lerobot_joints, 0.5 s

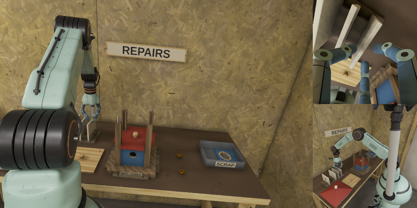R joints -12 46 78 -2 48 103, 571 123 128, 1 0 -100, 0 -100 0, 34, tips 0 -25 147, 22 12 146, -22 13 147. Torso joints 280. Base. Camera -339 -224 610, 93 -1 -37, 3 -100 9
{"j1.pos": -11.8, "j2.pos": 45.7, "j3.pos": 78.2, "j4.pos": -2.4, "j5.pos": 48.3, "j6.pos": 103.4, "grip.pos": 24, "thumb_x.pos": 0.0, "thumb_y.pos": -24.7, "thumb_z.pos": 146.6, "index_x.pos": 21.8, "index_y.pos": 12.5, "index_z.pos": 146.3, "middle_x.pos": -21.6, "middle_y.pos": 12.5, "middle_z.pos": 146.5, "t1.pos": 279.8, "forward.pos": 0.0, "left.pos": 0.0, "turn_left.pos": 0.0}

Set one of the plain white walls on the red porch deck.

{"j1.pos": -11.5, "j2.pos": 47.5, "j3.pos": 78.5, "j4.pos": -1.7, "j5.pos": 46.0, "j6.pos": 102.7, "grip.pos": 24, "thumb_x.pos": 0.0, "thumb_y.pos": -24.7, "thumb_z.pos": 146.7, "index_x.pos": 21.9, "index_y.pos": 12.3, "index_z.pos": 146.3, "middle_x.pos": -22.1, "middle_y.pos": 12.9, "middle_z.pos": 146.6, "t1.pos": 279.7, "forward.pos": 0.1, "left.pos": 0.0, "turn_left.pos": 0.0}
